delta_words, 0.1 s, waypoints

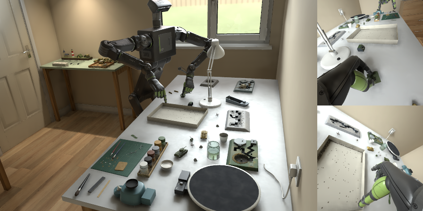R -37 664 1582, -1 100 0, 64 1 -77, 70, tips 15 -11 123, 15 104 124, 6 44 74, -10 40 66, -21 38 59. L 150 788 1959, -42 90 -5, -16 -2 99, 3, tips 15 -33 124, 16 -57 124, 6 -45 63, -10 -43 56, -22 -42 51. Base. Camera 1567, -3 41 91, 100 7 0

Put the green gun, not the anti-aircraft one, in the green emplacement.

R up 1 away 1 tipaway 0 close 20t500515501i500487501m500500500r500500499l500500500 L down 3 away 1 tipaway 0 open 1t500502500i500498500m500501500r500501500l501501501 B500501500
